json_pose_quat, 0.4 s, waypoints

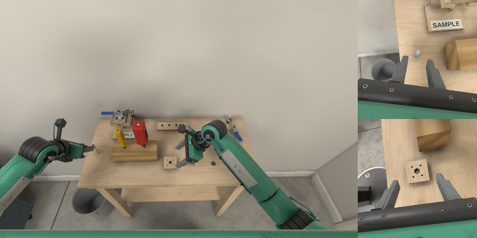R 479 1 73, -1 58 -82, 100 2 0, 72. L 506 385 97, 55 -14 -82, -26 -97 0, 36. Base. Head 0 50. Camera 131 2 731, 64 0 -77, 0 -100 0
{"right": {"position": [0.479, 0.001, 0.073], "rotation": [0.217, -0.668, -0.680, -0.212], "gripper": 0.072}, "left": {"position": [0.506, 0.385, 0.097], "rotation": [0.037, 0.946, -0.125, 0.296], "gripper": 0.036}, "base": [0.000, 0.000, 0.000], "head": [0.001, 0.874]}

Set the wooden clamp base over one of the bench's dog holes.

{"right": {"position": [0.479, 0.007, 0.065], "rotation": [0.216, -0.665, -0.684, -0.210]}}
